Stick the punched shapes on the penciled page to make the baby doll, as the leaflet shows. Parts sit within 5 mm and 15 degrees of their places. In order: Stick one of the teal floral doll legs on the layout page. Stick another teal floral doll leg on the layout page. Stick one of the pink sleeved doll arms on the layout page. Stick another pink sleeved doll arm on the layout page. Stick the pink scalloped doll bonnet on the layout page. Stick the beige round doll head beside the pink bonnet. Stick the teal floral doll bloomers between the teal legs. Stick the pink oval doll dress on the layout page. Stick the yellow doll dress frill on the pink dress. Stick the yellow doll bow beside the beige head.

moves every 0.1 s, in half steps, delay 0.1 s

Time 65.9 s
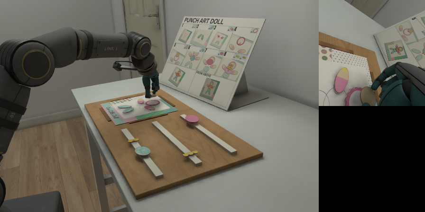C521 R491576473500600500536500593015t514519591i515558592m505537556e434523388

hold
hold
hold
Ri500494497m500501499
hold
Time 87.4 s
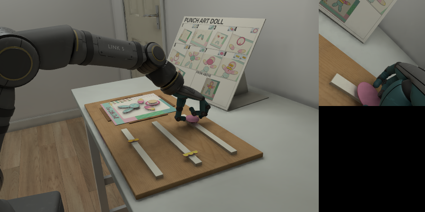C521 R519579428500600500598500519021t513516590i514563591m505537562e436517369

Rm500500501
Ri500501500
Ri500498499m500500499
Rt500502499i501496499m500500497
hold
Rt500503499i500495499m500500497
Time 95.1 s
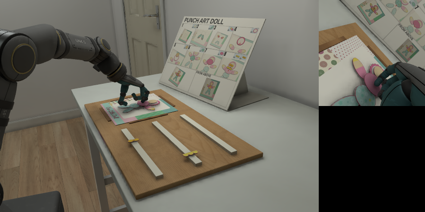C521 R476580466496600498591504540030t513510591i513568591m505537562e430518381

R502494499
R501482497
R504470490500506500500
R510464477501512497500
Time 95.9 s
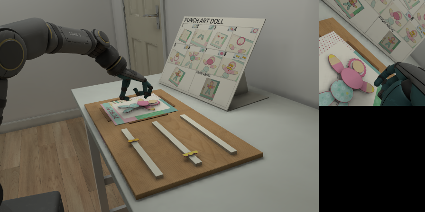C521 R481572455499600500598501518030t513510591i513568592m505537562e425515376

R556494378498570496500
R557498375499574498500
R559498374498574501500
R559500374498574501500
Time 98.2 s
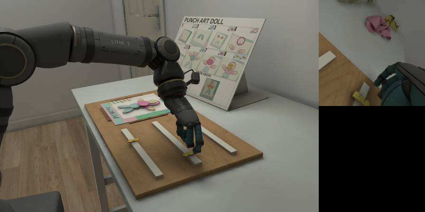C521 R513576385500600500532499405030t513510591i513568592m505537562e436517369

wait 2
R500498500503494501500t501506500i501494500
R500498500503484501500t501511500i501489500
R502498499501470502500t501512500i501489500
R501500497500456500500t500501499i500499499m500500499
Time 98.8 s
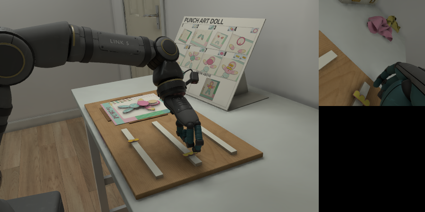C521 R513575386500600501537501407020t514517591i514561592m505537562e434516368

R501498497500438500500t500496500i500499500m500499500
R501498497500426500500t500499500i500498500m500500501
R501498497500418500500t500501500m500500501
R502498499502418499500t500504500
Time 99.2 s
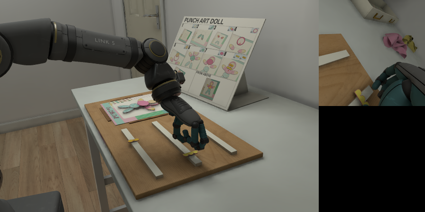C521 R513575385499600500571501429017t514517591i514558592m505536563e425512364

R499498498501418497500
R500500500502418499500t500502499i500497499m500500498
R500500500500416500500t500501500i500499500m500500499
R502498499500416500500i500499500
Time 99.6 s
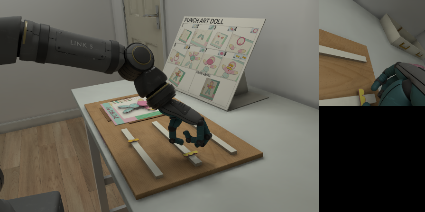C521 R513576386499600500597501475013t514520590i514555591m505537562e416510360

R503498497502416499500t500501500i500499500m500500499
R503498497502416499500i500501500m500500501
R503500497502416499500t501502500
R502500499499416498500
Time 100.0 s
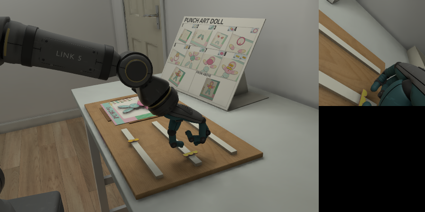C521 R513575385499600500596501527012t514522590i514555591m505536562e415510358

R502500499501416497500
R502498499502416499500
R503498501502414499500
R502500499500414500500
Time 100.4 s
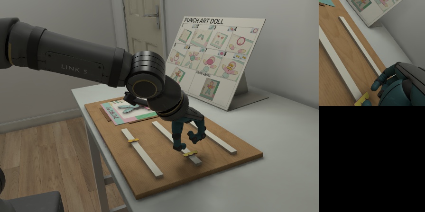C521 R513575385500600500569500572011t515523590i514556591m505536562e423511358

R502500499500416500500
R502500499500416500500
R502502499500416500500
R502502499500418500500
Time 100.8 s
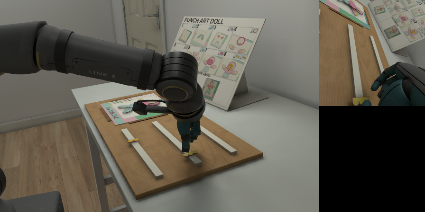C521 R514575385500600500522500598011t515523590i514556591m505536562e436516357

R502502499500420500500
R502500499501426502500
R502500499501440502500
R499500498500458500500
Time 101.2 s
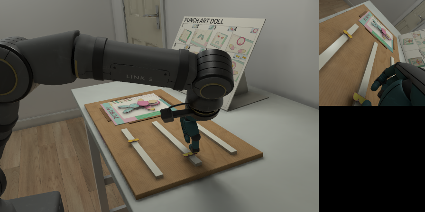C521 R514575385500600500472500596011t515523590i514556591m505536562e448523357

R500500500500478500500
R500500500
hold
hold
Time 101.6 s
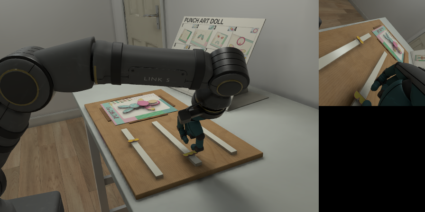C521 R514575385500600500459500591011t515523590i514556591m505536562e450524357

R502510499510498503500
R504520498516496507500
R504526498514496507500
R503524501508496503500
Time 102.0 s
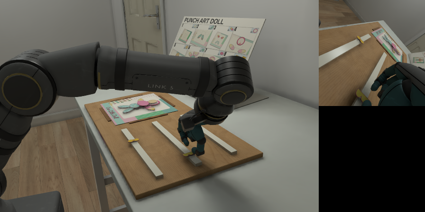C521 R514578385497600507458492590011t515523590i514556591m505536562e452526356

R501518502
R500514500500498500500
R500508500
R500506500
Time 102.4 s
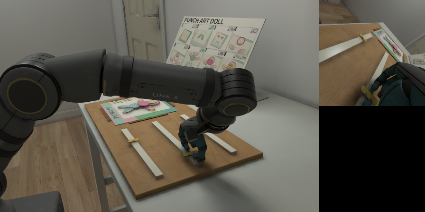C521 R514581386496600508456491590011t514523590i514556591m505536562e453527356

Rt500499501
hold
hold
Rt500504501i500495500
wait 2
Ri501495500
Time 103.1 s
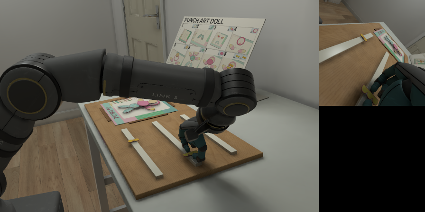C521 R514581385496600508456492590006t514525590i515553592m505536562e453527356

Ri501495500
Rt500502501
Ri500501500
Rt500502501
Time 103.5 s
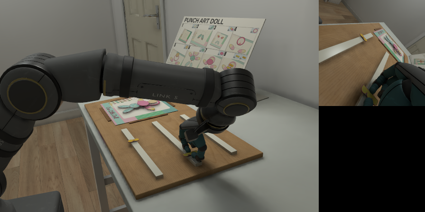C521 R514581386496600508456491590003t514528590i515550592m505536562e453527356

Rt500503501
Rt501503501
Rt501500500i500497499
Rt501501499i501495498m500500498
Rm500500497
Rt501502499
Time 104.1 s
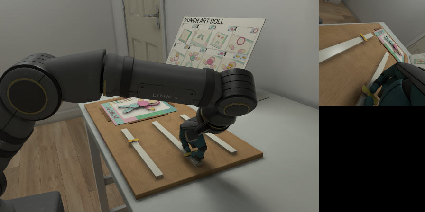C521 R514581386496600508456491590001t514529589i516549591m505536561e453527356

Ri500497499m500500497
Rm500500497
hold
hold
Rm500500498
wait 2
R499498498
R500492500
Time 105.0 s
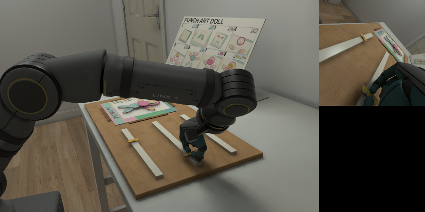C521 R514581386496600508456491590001t515529589i515549591m505537555e453527356

R500486500497500497500
R499476503491502495500t500503500m500501500
R495464509487504495500i500497499
R491460519487510495500
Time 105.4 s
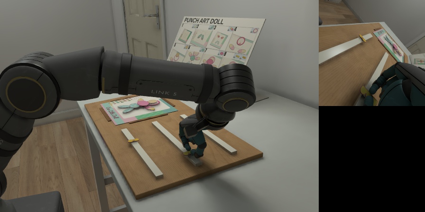C521 R514578386498600505457495590000t515530590i515548591m505537555e451525357

R487464531492516497500t500503499i501496499
R483472544497526499500
R478482557500532500500
R474490563500536500500t500503499i500497499
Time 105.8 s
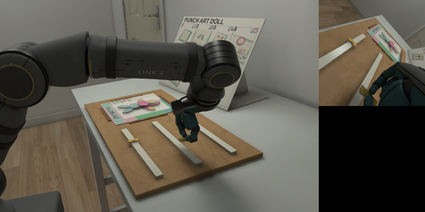C521 R512572392500600500468500595000t515531590i516545591m505537555e444520359

R474494567502538499500t500503499i500498499m500500499
R474498567502538499500
R474498567502538499500t500501500i500500501
R472498568500538500500m500500501
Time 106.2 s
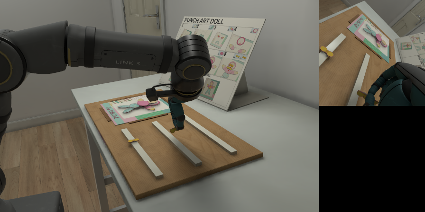C521 R507571404500600500492500600000t515533589i516544590m505537555e435515361

R471498566500538500500t500500501i500501501m500500502
R473500565500538500500t500498501i500503501m500499508
R473500565502538499500m500499507
R474498567502538499500
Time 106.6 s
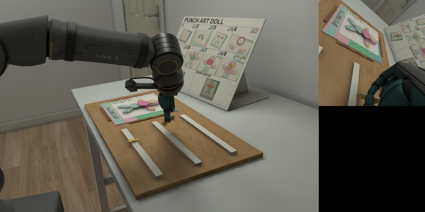C521 R501571417500600500516500599000t515533590i516546592m505536559e427513363

R472498568502538499500
R474498567500538500500
R473500565500538500500
R474498567500538500500
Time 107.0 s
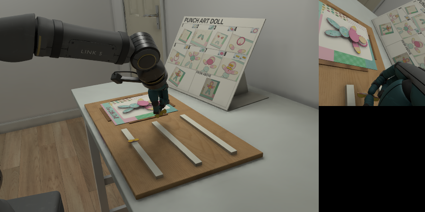C521 R496571429500600500540500592000t515532590i516547592m505536562e422511364

R472498568502538499500
R474498567502538499500
R474500567502538499500
R474500567501538502500
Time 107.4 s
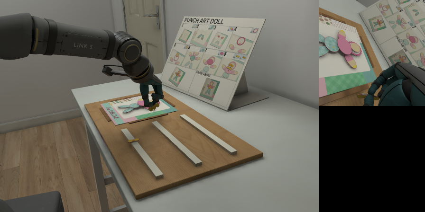C521 R491571444501600500563500578000t515532590i516547592m505536562e421512367

R472500568501538502500
R473498565500538500500
R474500567502538499500
R475504564502538499500
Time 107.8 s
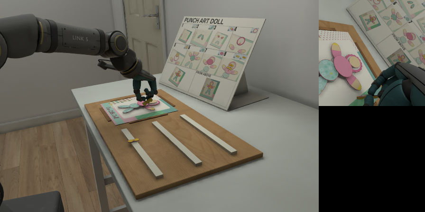C521 R485571456500600500579500561000t515532590i516547592m505536562e423513374

R474508563502538499500
R478510552500532500500
R484512539500524500500
R490510523502514499500
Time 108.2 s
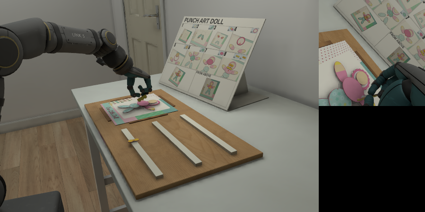C521 R481573466500600500590500545000t515532590i516547592m505536562e424517383

R496506510502508499500
hold
hold
hold
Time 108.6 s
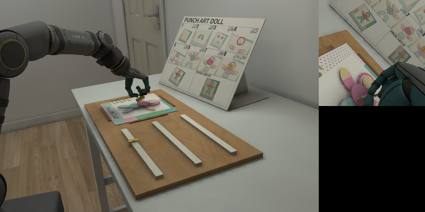C521 R480574468500600500592500540000t515532590i516547592m505536562e424518384

hold
hold
hold
R503498497
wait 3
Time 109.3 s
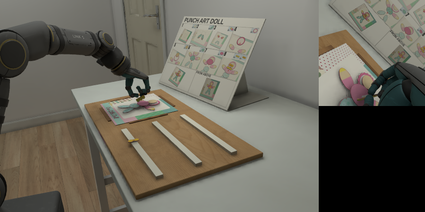C521 R481574468500600500592500540000t515532590i516547592m505536562e424517384

R504498494498502501500
R507500491498506501500
R514500481495512504500
R519502473492518506500
R527502461488524507500
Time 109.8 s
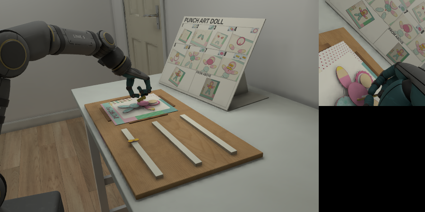C521 R483574465498600497594502534000t515532590i516547592m505536562e425518385

R533502454486530508500
R537500448487534510500
R537500448487534510500
R537498448489532509500
